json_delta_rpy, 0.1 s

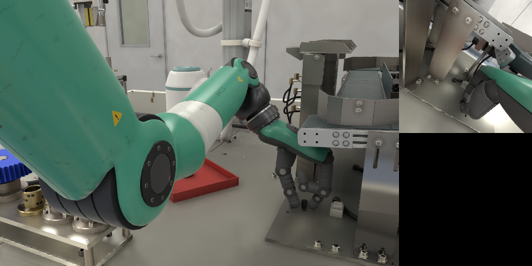R 713 -115 881, 0 -6 -100, 0 -100 6, 4, tips 19 40 153, 26 74 155, 9 55 89. Camera 96 -194 1190, 86 42 -28, 44 -90 -2

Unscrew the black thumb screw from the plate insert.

{"arm": {"grip": 0.00, "thumb": {"thumb_x": 0.7, "thumb_y": 7.5, "thumb_z": -2.0}, "index": {"index_x": 1.6, "index_y": -7.6, "index_z": -2.2}}}
